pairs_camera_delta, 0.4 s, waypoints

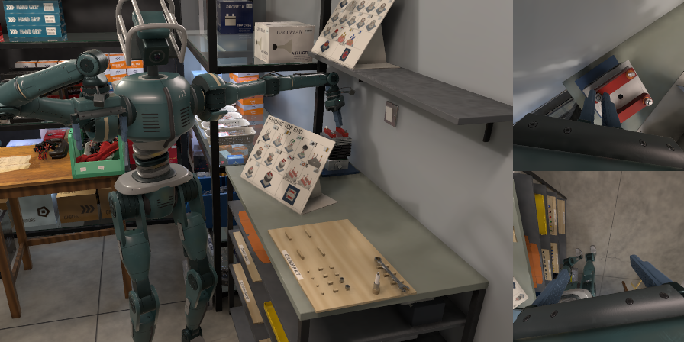R -415 -81 1247, -1 92 40, -82 22 -53, 110. L 380 -217 2127, 23 94 24, -52 32 -79, 12. Base. Camera 842, 1 -92 -40

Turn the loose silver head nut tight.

R: position x=+0 y=+0 z=+0 | L: position x=+0 y=-2 z=+1 rotation rx=+0.0 ry=-0.5 rz=-0.2 grip=+15 | base forward=+0 left=+0 turn_left=+0.0
